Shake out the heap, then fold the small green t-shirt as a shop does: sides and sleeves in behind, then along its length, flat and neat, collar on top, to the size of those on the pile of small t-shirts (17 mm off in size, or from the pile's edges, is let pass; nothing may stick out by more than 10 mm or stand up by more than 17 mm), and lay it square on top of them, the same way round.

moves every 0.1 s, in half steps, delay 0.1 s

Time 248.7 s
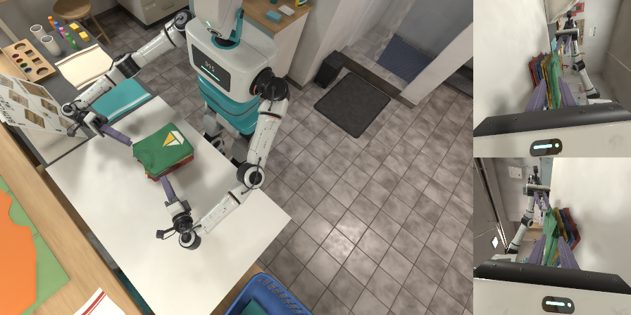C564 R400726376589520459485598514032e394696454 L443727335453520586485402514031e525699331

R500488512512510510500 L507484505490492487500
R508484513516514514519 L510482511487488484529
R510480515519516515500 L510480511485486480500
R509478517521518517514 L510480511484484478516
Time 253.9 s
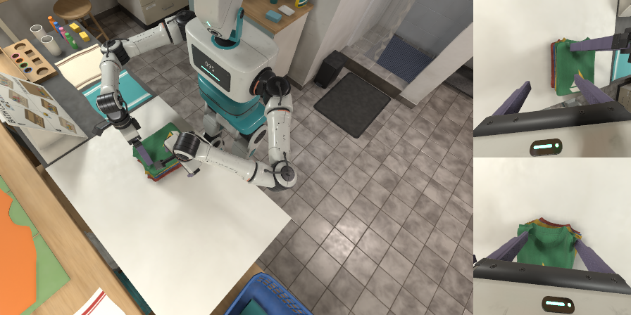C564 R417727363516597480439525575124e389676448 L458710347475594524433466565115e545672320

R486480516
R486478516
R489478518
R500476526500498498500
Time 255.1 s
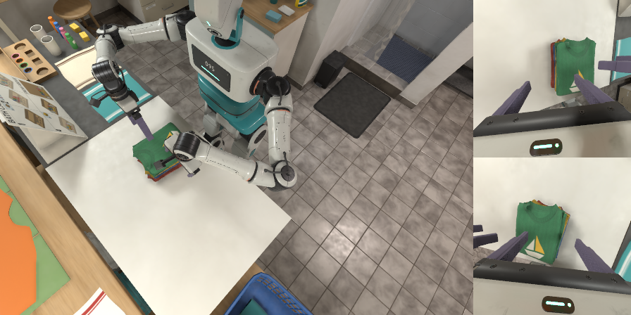C564 R418711381519596480435527571124e384670463 L458710347475594524433466565115e545672320

hold
R501502494 L500500500
R506512459500504500500
R510524422500508502500
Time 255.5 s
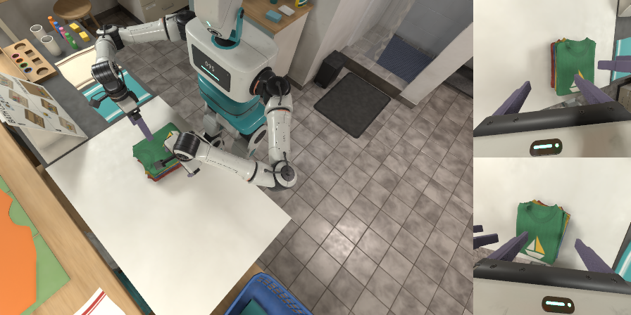C564 R418712380519596481435527571124e384670462 L458710347475594524433466565115e545672320

R514528407501508504500
R512526411501508504500
R507524444498506502500
R503522477
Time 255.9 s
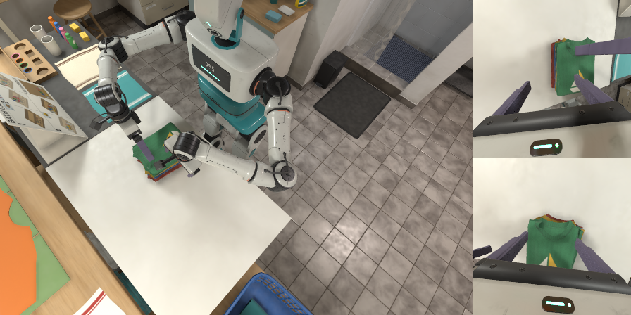C564 R421718361517597481439525575124e390671446 L458710347476594524432466565115e545672320

R499520492
R499520496
R499522496
R499520496
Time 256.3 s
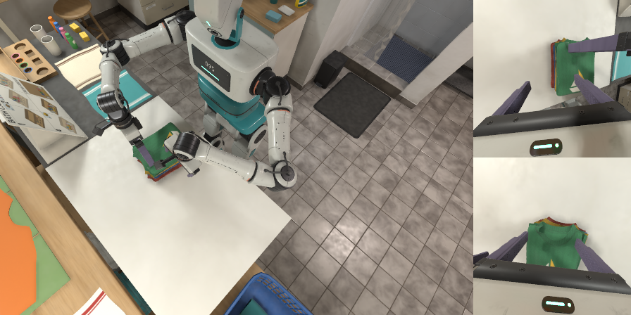C564 R421723360516597480439526575124e391673444 L458710347475594524433466565115e545672320

R498512500
R497504505
R495500507
R495500507
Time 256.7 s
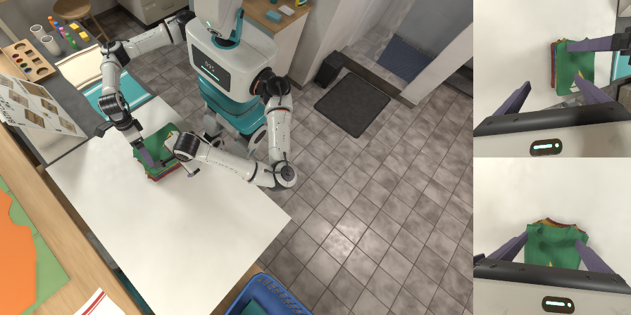C564 R420725360516597480439526575124e391674445 L458710347475594524433466565115e545672320

R495500505
R495500505
R495500507
R495500507
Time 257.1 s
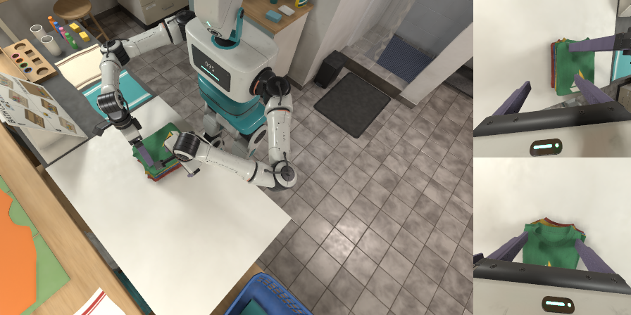C564 R419725361516597480439526575124e390674446 L458710347475594524433466565115e545672320

hold
hold
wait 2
R500490500
R500482502
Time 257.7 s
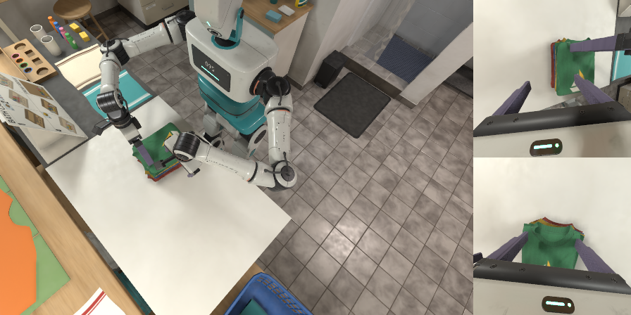C564 R419725362516597480439526575124e390674447 L458710347475594524432466565115e545672320

R500478502
R499476504
R498474525500498500500
R497476547500496498500
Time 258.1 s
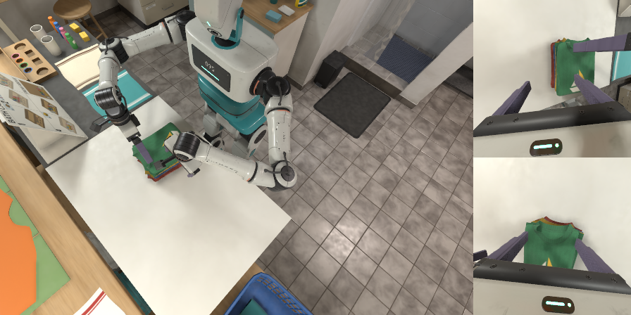C564 R419720362516597480439526575124e390672447 L458710347475594524433466565115e545672320

R499478559500494498500
R499478559502492498500
R499476559502492498500
R498478555502494498500
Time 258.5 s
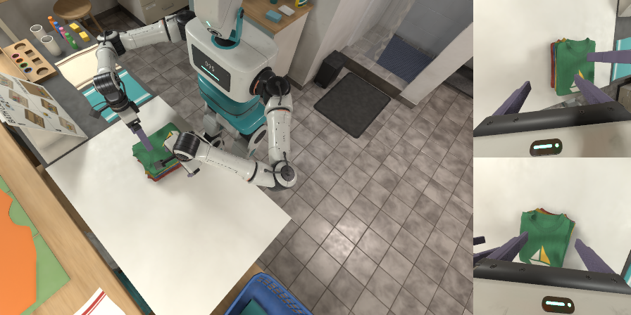C564 R418715374518596480436527572124e386671456 L458710347475594524433466565115e545672320

R499486533
R500496510
R500500500
hold
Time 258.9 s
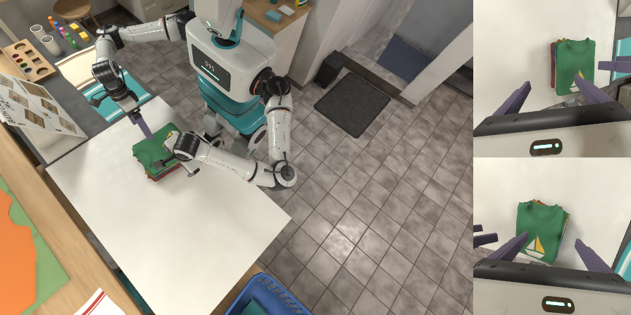C564 R418712381519596481435527571124e384670462 L458710347475594524432466565115e545672320

R498502500498500498496 L498500500500500502496
R491506497488500490500 L483506495509502509500
R483510497479502481500 L470510489519506515500
R479510495474504478500 L464512487521506519500
